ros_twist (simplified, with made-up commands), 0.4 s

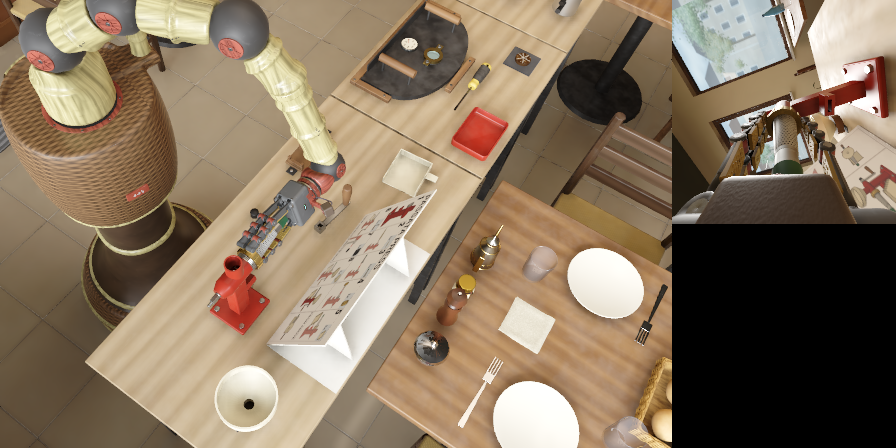R 575 107 169, 28 -96 0, 28 8 -96, 54. Base. Camera 1095 -172 1328, -35 35 -87, 63 77 5

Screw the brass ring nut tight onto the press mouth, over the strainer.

twist: {linear: {x: -0.001, y: -0.001, z: -0.002}, angular: {x: 0.58, y: -1.98, z: 0.01}}
gripper: {position: 0.043}
cmd_vel: {linear: {x: 0.000, y: 0.000}, angular: {z: 0.000}}
